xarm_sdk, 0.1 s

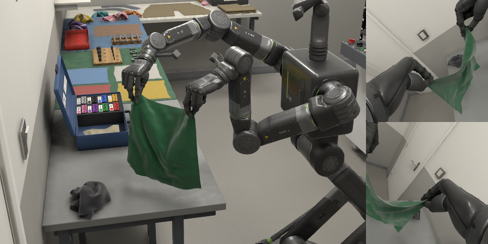R 666 26 1168, 24 34 -91, 52 74 41, 0, tips 16 43 124, 24 52 126, 5 44 124, -10 43 56, -22 42 51. L 510 177 1169, 31 9 -95, -90 -28 -32, 0, tips 15 -40 125, 25 -48 125, 8 -50 127, -10 -43 56, -22 -42 51. Base. Camera 803 1525 1808, -18 -88 -44, -98 20 -1
right.set_servo_cartesian([666.0, 26.0, 1167.6, 155.5, -0.2, 144.9])
right.set_gripper_position(0)
right.move_thumb(16.1, 42.8, 124.5)
right.move_index(24.2, 51.6, 126.1)
right.move_middle(4.8, 44.2, 124.1)
right.move_ring(-10.0, 42.9, 55.9)
right.move_little(-21.9, 42.1, 50.8)
left.set_servo_cartesian([510.5, 177.5, 1168.6, -161.0, -0.3, -72.8])
left.set_gripper_position(0)
left.move_thumb(15.3, -40.0, 124.6)
left.move_index(24.5, -47.7, 124.9)
left.move_middle(8.4, -49.8, 126.7)
left.move_ring(-10.1, -42.7, 55.8)
left.move_little(-21.9, -41.7, 50.8)
base.move(0.0, 0.0, 0.0)

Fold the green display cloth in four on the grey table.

right.set_servo_cartesian([665.9, 25.9, 1167.6, 155.6, -0.2, 144.8])
right.move_thumb(17.0, 62.6, 116.0)
right.move_index(20.1, 37.8, 120.6)
right.move_middle(4.8, 38.1, 120.5)
right.move_ring(-10.1, 43.2, 55.7)
right.move_little(-21.5, 42.1, 50.8)
left.set_servo_cartesian([509.5, 178.5, 1168.1, -157.4, -0.5, -74.6])
left.set_gripper_position(2)
left.move_thumb(16.8, -60.1, 116.7)
left.move_index(20.7, -39.3, 121.2)
left.move_middle(4.8, -37.9, 119.9)
left.move_ring(-10.6, -42.1, 56.3)
left.move_little(-21.5, -41.7, 50.9)
